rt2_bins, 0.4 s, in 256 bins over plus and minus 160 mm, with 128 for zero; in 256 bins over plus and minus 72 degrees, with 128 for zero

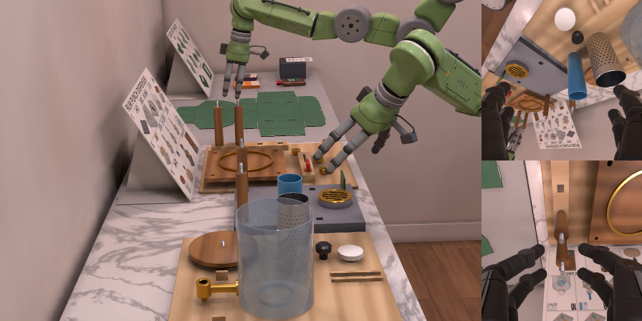R 637 -447 198, 20 -3 -98, 17 99 0, 42, tips 18 -29 147, 18 29 147, -18 29 146, -18 -29 146. L 512 272 242, 33 -47 -82, 82 57 0, 126, tips 18 74 146, 18 -74 147, -18 -74 147, -18 74 146. Base. Camera 914 1474 697, -14 -93 -35, -99 17 -4

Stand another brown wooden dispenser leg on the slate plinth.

0 127 128 100 128 128 128 169 128 128 128 128 128 128 128 128 128 128 128 128 128 128 128 128 128 128 0 128 128 128 128 128 128 128 128 128 128 128 128 128 128 128
